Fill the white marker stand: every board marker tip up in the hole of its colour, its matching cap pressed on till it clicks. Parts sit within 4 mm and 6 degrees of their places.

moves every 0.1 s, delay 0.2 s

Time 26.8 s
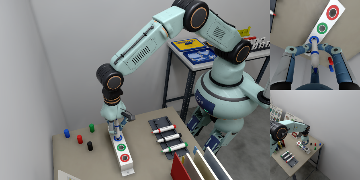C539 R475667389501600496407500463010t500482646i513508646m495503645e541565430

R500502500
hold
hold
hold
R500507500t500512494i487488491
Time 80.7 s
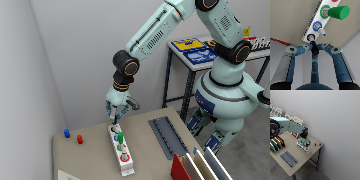C539 R473659399477597492408476469017t500482645i514508646m486508646e551550439

Rt500492500i508504500m492505500
Rt500495501i506504501m494504501
hold
hold
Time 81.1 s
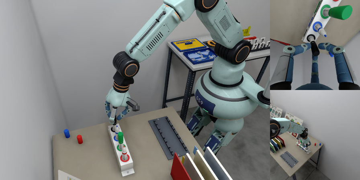C539 R473660399477597492408476469030t500476645i520511646m480511646e551550438

hold
hold
R500489500
R499479501t500498500i502501500m499501500
R497477508500499501500
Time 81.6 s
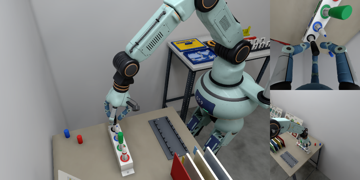C539 R473658399477597492408476469034t500475646i521513646m478513647e551550439

R493485515499498502500
R482501516498498505500m499500500
R471516513498498506500
R464520499498497507500
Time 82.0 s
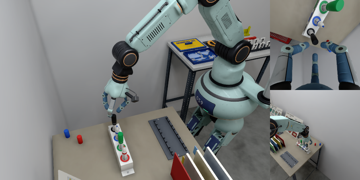C539 R469652404474596490410472467038t500473646i523514646m477513647e553547442

R460515487498497507500
R459513480497497507500
R461512478497498506500
R463515478498498506500
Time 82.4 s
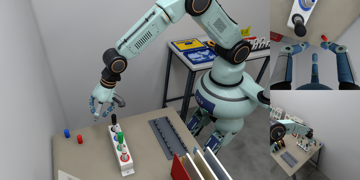C539 R452659401466593485414463464038t500473646i523514646m477513647e543557440

R467518480498498506500
R478521486
R489521493499499503500
R496514497
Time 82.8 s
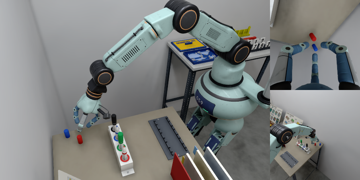C539 R439667393460590482418457464038t500473646i523514646m477513647e534571435

hold
hold
hold
hold
R498508499
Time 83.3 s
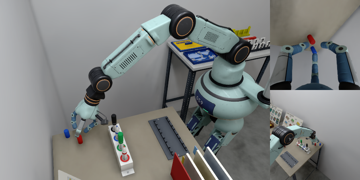C539 R437670392459589482419455463038t500473646i523514646m477513647e533573435

R496516498
R496520498
R497519498t500506500i495497500m506497500
R498517499t500504499i497498499m504498498
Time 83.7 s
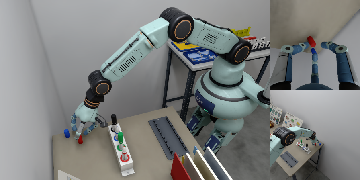C539 R436676392459589482419455463038t500473646i523514646m477513647e531577434

R499513500t500512496i485491494m515491493
R500508500t500504500i496498500m504498500
hold
Rt500501500i498499500m501500500
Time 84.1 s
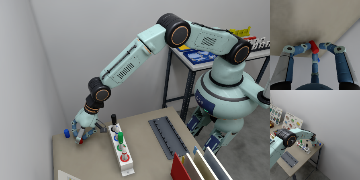C539 R436682391459589482419455463019t500481645i515509644m485508644e530581433

Rt500514493i481489489m518489489
Rt500525485i469482477m530482477
Rt500526485i469482476m531483476
Ri471483478m530485478
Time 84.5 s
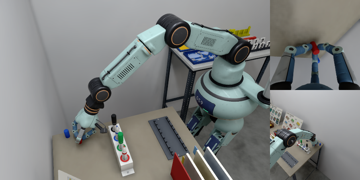C539 R436682391459589482419455463014t500484644i513507644m487506644e530581433

hold
Ri472483478
hold
R500498500
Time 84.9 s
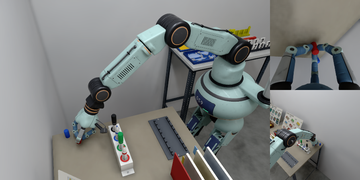C539 R436682391459589482419455463013t500485644i512508644m487506644e530581433

R500488500
R502478499
R510471495501499498500
R520470490502498496500
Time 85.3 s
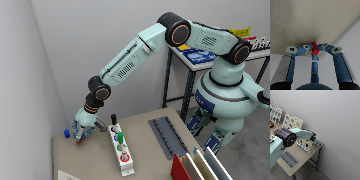C539 R436677391459589482419455463013t500485644i512508644m487506644e531578434

R528472484502497495500
R535475481503496495500
R538476479503496494500
R538477479503496494500
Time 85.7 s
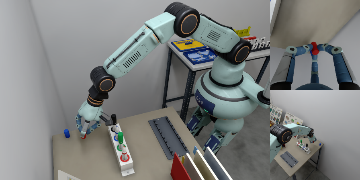C539 R448665385465592483418461458013t500485644i512508644m487506644e538567432

R537478479503497494500i472482477m530486477
R537478479504496494500
R537477479504496493500
R537478480503496493500
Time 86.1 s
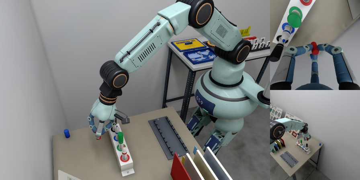C539 R464655376473595486418470452013t500485644i512507644m487507644e547559429

R537479480503496494500
R534484481503497494500
R527494485502497495500
R518504490501498497500
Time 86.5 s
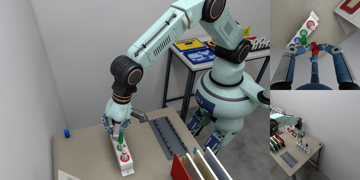C539 R480646367483598489418479446013t500485644i512507644m487507644e554554426

R509506495
R502503498500500499500
hold
hold
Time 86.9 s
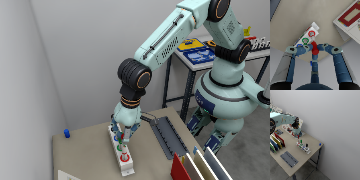C539 R485647364486598490418482445013t500485644i512507644m487507644e555554425

hold
R499505499499500500500
R498510498
R499514499m530486478
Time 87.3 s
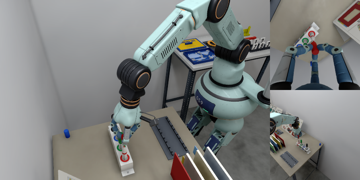C539 R485648364486598489418482445013t500485644i512507644m487507644e555555425

R500516499
R500517500
R500517500
R500515500
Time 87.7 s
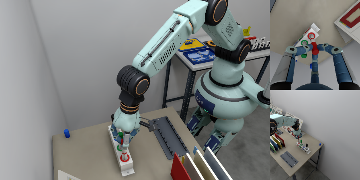C539 R485655364486598489418482445013t500485644i512507644m487507644e553557423

R500514500
R500510500
R500509500
R500505500500500499500
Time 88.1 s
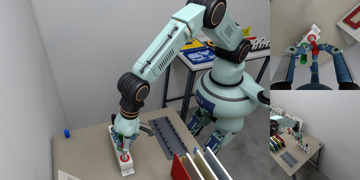C539 R485659364485598489419481445013t500485644i512508644m487507644e552559422

R500500500
R500496500
R500493500
R500493500
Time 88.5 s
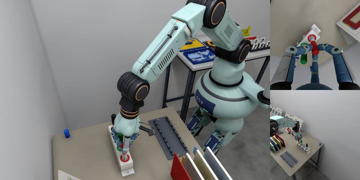C539 R485658364486598489418482445013t500485644i512507644m488507644e552558423

hold
hold
hold
hold
R500505500t500512494i484490491m517492491
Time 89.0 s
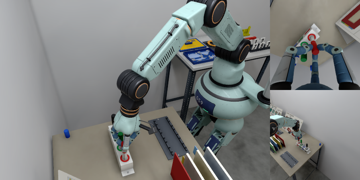C539 R485657364486598489418482445013t500485644i512507644m488507644e553558423

R500509500t500501500i499500500m501500500
R500507500t500498500i502501500m498501500
Rt500496500i503502500m497502500
Rt500493500i506503500m494503500
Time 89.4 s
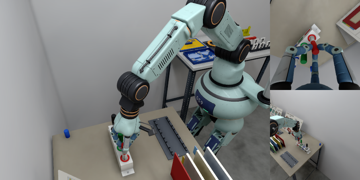C539 R485659364486598488418482445018t500483645i514509645m486508644e552559423

Rt500491501i508504501m492504501
Rm494504502
Rt500497501i504502501
Rt500499501i502501501m498501501
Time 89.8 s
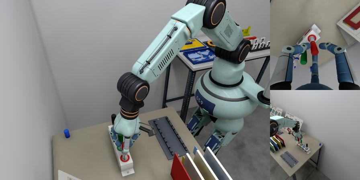C539 R485659364486598489418482445034t500474646i522512646m479512646e552559423

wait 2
R500488500
R498476501t500499500m499501500
R489475506499501501500
R477481512499502502500
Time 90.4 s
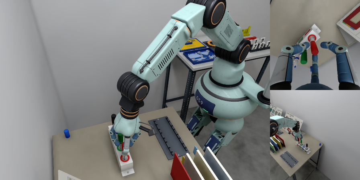C539 R485654364486598489418482445037t500474646i523513646m477513646e553557424

R466493519499503504500
R459504523498504505500
R457510524498504505500
R455510524498504505500
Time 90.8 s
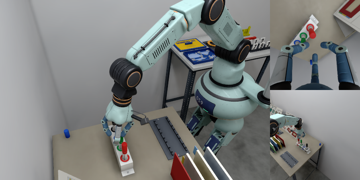C539 R471650371481597487417477449038t500473646i523513646m477514646e549558427

R456511525498504505500
R457511525497505506500
R457511525497505507500
R457512525497505507500
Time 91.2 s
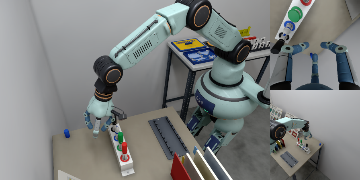C539 R454654381474596486416471454038t500473646i523513646m477514646e540565431

R458512525497506507500
R458513526497506507500
R460516524497505507500
R464519521498505506500
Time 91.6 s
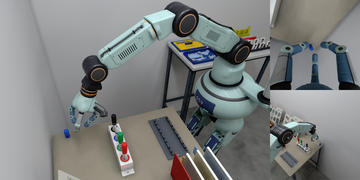C539 R436659392464592484416461463038t500473646i523513646m477514646e532574436

R475523515499504505500
R488523508499502503500
R496514503
R499504500
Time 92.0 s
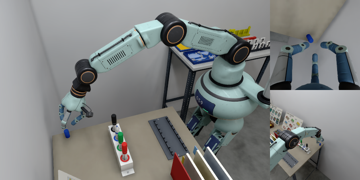C539 R422668400457589484417454469038t500473646i523513646m477514646e526584438

hold
hold
hold
R498509499
R496517498
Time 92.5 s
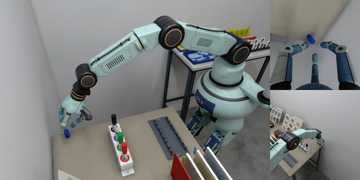C539 R422670400456588484417453469038t500473646i523513646m477514646e526585438

R496521498
R498519498t500506500i495497500m504497500
R499516499t500504499i497498499m503498499
R499514500t500512496i485492494m514492494
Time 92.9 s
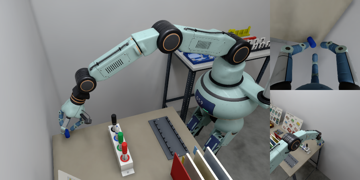C539 R420678399456588484417453469036t500474646i522513646m477513646e524591437

R499508500t500504500i496498500m503498500
hold
Rt500500501i498499500m502499500
Rt500514493i482489489m519489490
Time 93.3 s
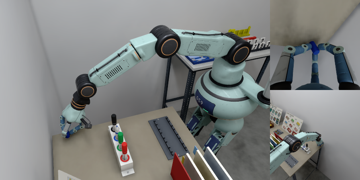C539 R420682399456588484417453469021t500481645i515509645m484509645e523594437

Rt500525485i470482477m531483478
Rt500526485i469483476m531483477
Ri471484478
hold
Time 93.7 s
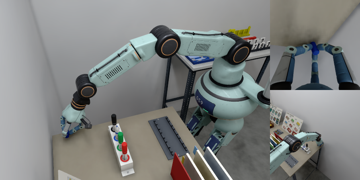C539 R420682399456588484417453469014t500484644i512507644m486507644e523594437

Rt500523486
hold
R500498500
R500488500
R502478500
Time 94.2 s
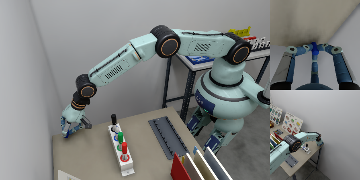C539 R420682399456588484417453469014t500485644i512507643m486507644e523593437

R512471498501500499500
R524469495501500497500
R534471493502500495500
R539475492503501494500
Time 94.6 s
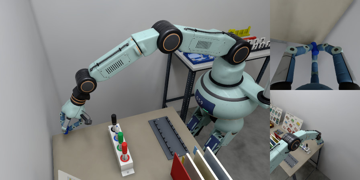C539 R424672399457589484417454469014t500485644i512507643m486507644e528582437

R542477491503501493500
R543477491502500493500m530486477
R544477491502500493500
R543477491503501493500
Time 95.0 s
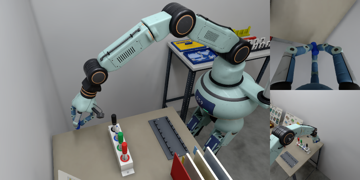C539 R443660394465593488413463468014t500485644i512507643m486507644e537566436

R544477490503501493500
R543478491503501493500
R542480492502500493500
R540483492502500493500
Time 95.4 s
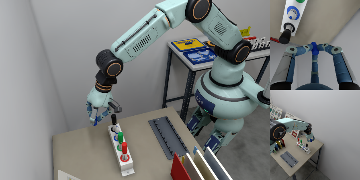C539 R460651391472596491410471468014t500485644i512507644m486507644e548554435

R532494493502500494500
R522504495502500496500
R511505498
hold
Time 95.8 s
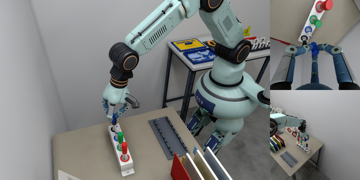C539 R476647388481598494408480468014t500485644i512507644m486507644e554549435

hold
hold
hold
R499506499
R499512499
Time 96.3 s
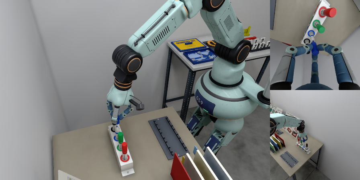C539 R477647388481598494407480468014t500485644i512507644m486507644e555549435

R499516499499500501500m531486477
R500516499
R501517500
R500517500
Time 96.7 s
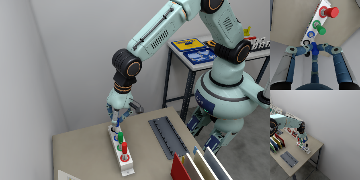C539 R477652387481598494408480468014t500485644i512507644m486507644e553551434

R500515500
R500513500
R500510500
R500509500
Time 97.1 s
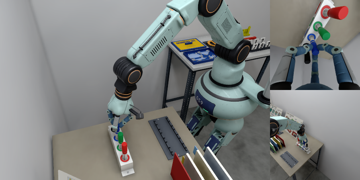C539 R477659387480598494408479468014t500485644i512507644m487508644e551553433

R500505500
R500500500
R499496500
R499492500
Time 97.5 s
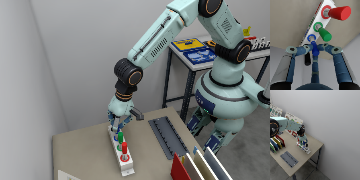C539 R477659387480598493408479468013t500486644i512507644m487509644e551553433

hold
R500497500
hold
hold
